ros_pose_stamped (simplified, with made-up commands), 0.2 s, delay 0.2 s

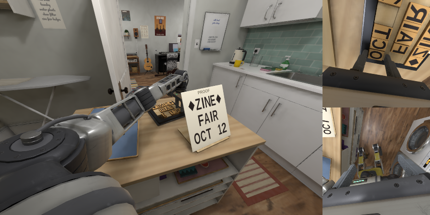R 300 -163 430, 0 0 -100, 0 -100 0, 110. L 604 396 47, 6 -3 -100, 31 95 -1, 45. Base. Head 45 32. Camera 104 63 414, 60 60 -52, 71 -71 0
right_pose: {position: {x: 0.3002, y: -0.1628, z: 0.4296}, orientation: {x: 1.000, y: 0.000, z: 0.000, w: 0.000}}
right_gripper: {position: 0.1100}
left_pose: {position: {x: 0.6044, y: 0.3961, z: 0.0465}, orientation: {x: 0.156, y: 0.987, z: -0.008, w: 0.032}}
left_gripper: {position: 0.0447}
base: {forward: 0.0000, left: 0.0000, turn_left: 0.000}
head: {pan: 0.785, tilt: 0.552}

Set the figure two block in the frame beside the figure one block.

left_pose: {position: {x: 0.5754, y: 0.4495, z: 0.0695}, orientation: {x: 0.335, y: 0.942, z: -0.001, w: 0.006}}
